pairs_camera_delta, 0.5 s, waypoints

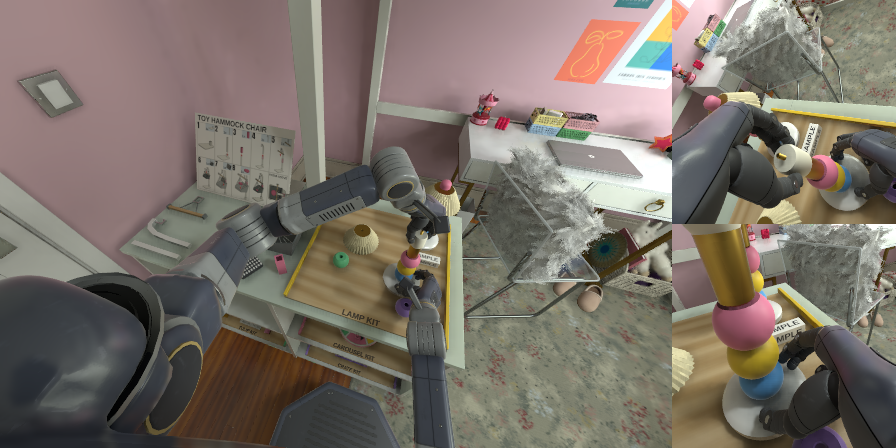R 211 169 697, -28 1 96, 87 -42 26, 55, tips 18 13 124, 23 83 125, 7 83 125, -10 40 66, -21 39 60. L 200 28 574, -1 66 75, -89 33 -31, 28, tips 16 -26 124, 24 -69 126, 6 -67 125, -10 -40 61, -21 -39 55. Base. Camera 677, 1 -66 -75

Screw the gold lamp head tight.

R: position x=-1 y=+6 z=+5 rotation rx=-0.7 ry=+0.1 rz=+0.1 grip=+7 thumb thumb_x=-6 thumb_y=-8 thumb_z=+0 index index_x=+0 index_y=+1 index_z=+0 middle middle_x=-1 middle_y=+0 middle_z=+0 ring ring_x=+0 ring_y=+0 ring_z=+0 little little_x=+0 little_y=+0 little_z=+0 | L: position x=+0 y=+0 z=-1 rotation rx=-0.7 ry=+37.5 rz=+42.1 grip=-15 thumb thumb_x=+0 thumb_y=-10 thumb_z=-3 index index_x=-1 index_y=+8 index_z=-2 middle middle_x=+0 middle_y=+5 middle_z=-2 ring ring_x=+0 ring_y=-1 ring_z=-4 little little_x=+0 little_y=-1 little_z=-3 | base forward=+0 left=+0 turn_left=+0.0
